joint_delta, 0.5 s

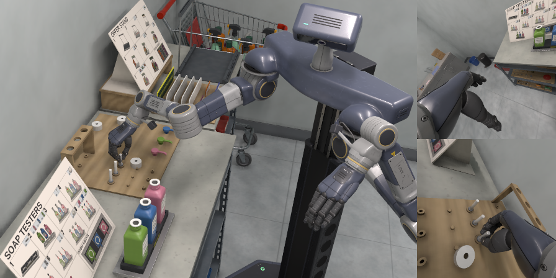R joints 5 77 106 84 -40 -75 -99, 457 -499 53, 0 0 -100, 100 -9 0, 0, tips 15 40 124, 24 57 125, 6 53 124, -10 41 62, -21 40 56. L joints 79 81 -30 116 87 -116 26, 349 350 381, 0 0 -100, -100 0 0, 96, tips 15 12 123, 21 -106 124, 4 -106 125, -13 -107 122, -28 -104 102. Torso joints 635. Base. Camera 1238 943 1286, -52 -63 -57, -80 60 6

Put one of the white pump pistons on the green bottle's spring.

R467549468546455467523499t501504499i499495499m500499500r500501496l500501496 L501499500500500500499500 B500500500
